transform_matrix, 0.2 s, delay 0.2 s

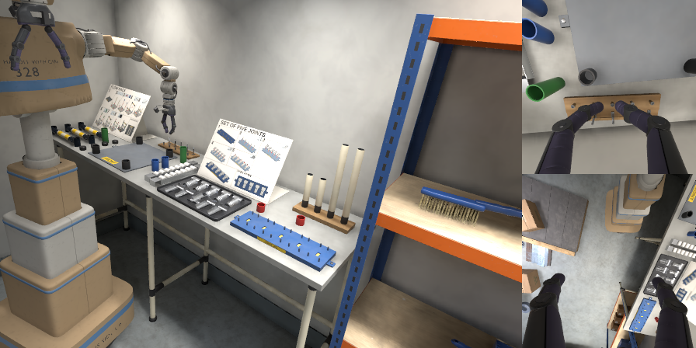R 364 -188 532, 0 0 -100, 0 100 0, 126, tips 0 -74 146, 0 74 147. L 175 598 132, -1 0 -100, -96 28 1, 16, tips 0 17 146, 0 -16 146. Base. Camera 1274 -826 670, -32 86 -39, 91 39 10
right matrix: -1.000 0.000 -0.002 0.364 0.000 1.000 -0.001 -0.188 0.002 -0.001 -1.000 0.532; gripper: 0.126; thumb: 0.000 -0.074 0.146; index: 0.000 0.074 0.147
left matrix: -0.281 -0.960 -0.006 0.175 -0.960 0.281 -0.003 0.598 0.005 0.005 -1.000 0.132; gripper: 0.016; thumb: 0.000 0.017 0.146; index: 0.000 -0.016 0.146
base: 0.000 0.000 0.000

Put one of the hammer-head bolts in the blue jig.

right matrix: -1.000 0.000 0.000 0.363 0.000 1.000 0.000 -0.188 0.000 0.000 -1.000 0.533
left matrix: -0.282 -0.959 -0.006 0.146 -0.959 0.282 -0.003 0.631 0.005 0.005 -1.000 0.109; thumb: 0.000 0.017 0.145
base: 0.000 0.000 -0.001
